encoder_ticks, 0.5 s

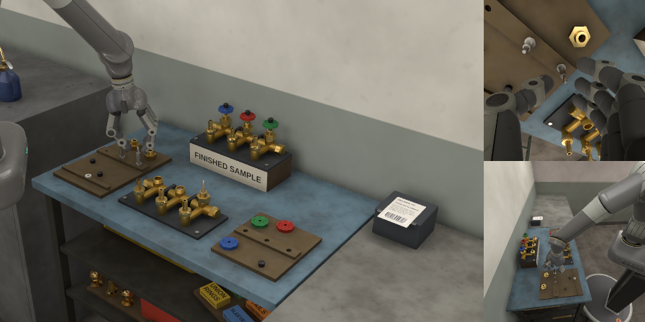R joints -79 40 -38 114 22 38 23, 433 355 92, 14 -3 -99, 97 -19 14, 29, tips 0 -27 176, 30 25 178, 0 25 178, -30 25 178. Torso joints 810. Base. Camera 324 -1283 917, 22 85 -48, 97 -24 2
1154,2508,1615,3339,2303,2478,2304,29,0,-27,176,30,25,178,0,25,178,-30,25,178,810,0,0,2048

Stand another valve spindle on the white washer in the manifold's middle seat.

1181,2540,1650,3338,2340,2436,2297,6,0,-15,175,30,14,178,0,13,177,-30,14,178,810,0,0,2048
